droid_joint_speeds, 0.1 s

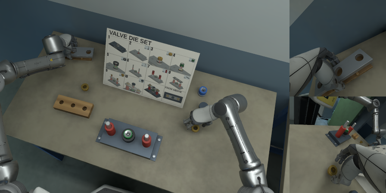R joints 50 68 -36 98 117 -89 -68, 576 -333 56, 0 0 -100, -29 96 0, 48, tips 13 19 134, 26 83 136, 6 83 136, -11 44 71. L joints 97 56 -123 78 74 -31 72, 826 375 32, 0 0 -100, -98 -20 0, 65, tips 12 -10 134, 26 -92 136, 7 -92 135, -11 -43 71. Torso joints 667. Base. Camera 174 -203 1157, 40 11 -91, 26 -97 -1

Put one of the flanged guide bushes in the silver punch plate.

[0.00, 0.00, 0.00, 0.00, 0.00, 0.00, 0.00, 0.54, 0.000, 0.000, 0.000, 0.000, 0.000, 0.000, 0.000, 0.000, 0.000, 0.000, 0.000, 0.000, 0.00, 0.00, 0.00, 0.00, 0.00, 0.00, 0.00, 0.40, 0.005, -0.026, 0.000, 0.000, 0.021, 0.000, 0.000, 0.026, 0.000, 0.000, 0.000, 0.000, 0.000, 0.000, 0.000, 0.00]
